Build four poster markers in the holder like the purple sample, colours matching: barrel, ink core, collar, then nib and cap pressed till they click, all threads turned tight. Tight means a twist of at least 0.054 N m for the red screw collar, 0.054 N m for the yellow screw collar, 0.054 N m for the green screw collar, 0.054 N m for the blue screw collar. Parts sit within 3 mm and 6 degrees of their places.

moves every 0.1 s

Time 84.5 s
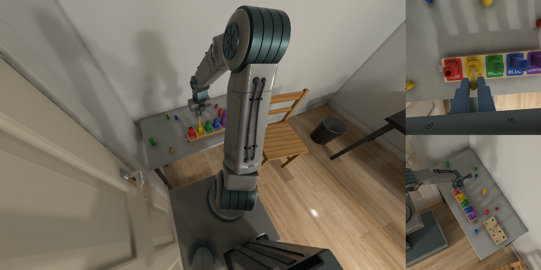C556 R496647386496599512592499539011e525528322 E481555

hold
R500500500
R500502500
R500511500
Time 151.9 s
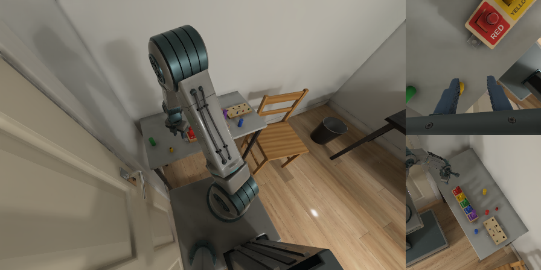C555 R466667362500600500595500470040e489535320 E481555

R465518477499448500500
R465521476499451501500
R473522482500462501500
R483520488500474501500
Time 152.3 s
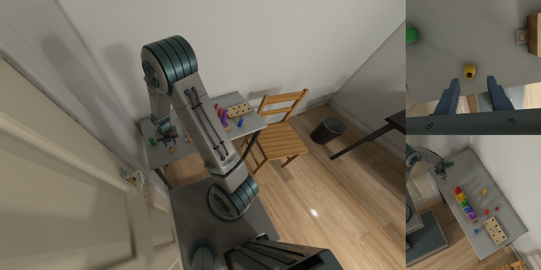C555 R453675354500600500595500532040e484540323 E481555

R492513494500487500500
hold
hold
hold
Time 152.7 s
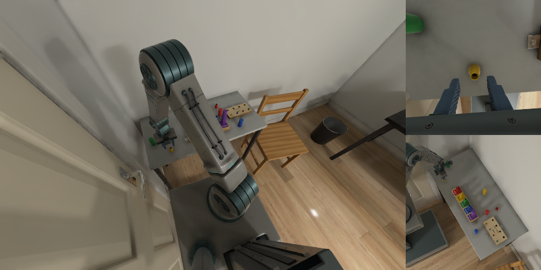C555 R452677353500600500592500539040e482542324 E481555

hold
R501508500
R501516500
R501525501
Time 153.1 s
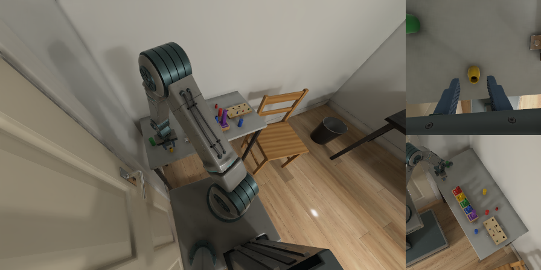C555 R452682353500600500592500538040e480544326 E481555

R501529500
R501526500
R501518500
R501508500
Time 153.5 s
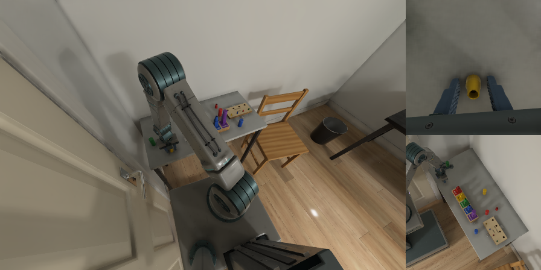C556 R452691353500600500592500538040e476551330 E481555

hold
R500500500
R500500500500500500477
hold
hold
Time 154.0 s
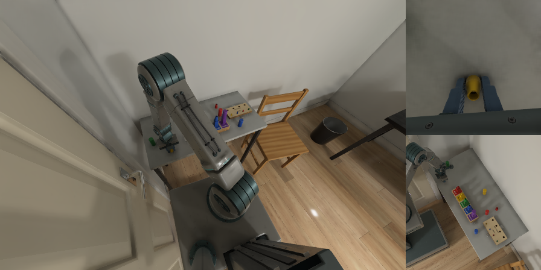C555 R452691353500600500592500538021e475552330 E481555

hold
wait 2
R501490501500496500500
R503479502499490501500
R510471508499476502500
